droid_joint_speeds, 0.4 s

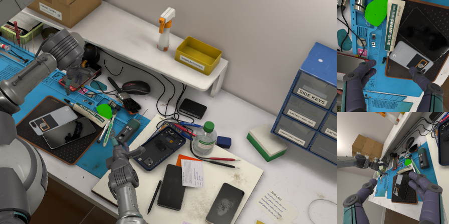R joints 86 22 77 101 56 2 -3, 343 119 214, 18 95 -26, 47 -31 -83, 48, tips 0 -30 96, 8 29 97, -8 29 97. L joints 121 16 -48 91 48 -47 -29, 277 433 123, 0 0 -100, -67 -74 1, 50, tips 0 31 96, 8 -30 97, -8 -30 97. Torso joints 312. Camera 66 -696 1295, 31 60 -74, 94 -31 13

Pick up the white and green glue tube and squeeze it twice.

[-0.87, 0.18, 0.75, 0.18, -0.36, 1.02, 0.72, 0.42, 0.000, 0.000, 0.000, 0.000, 0.000, 0.000, 0.000, 0.000, 0.000, -0.19, 0.03, 0.15, -0.28, -0.04, 0.00, -0.02, 0.40, 0.000, 0.000, 0.000, 0.000, 0.000, 0.000, 0.000, 0.000, 0.000, 0.000]
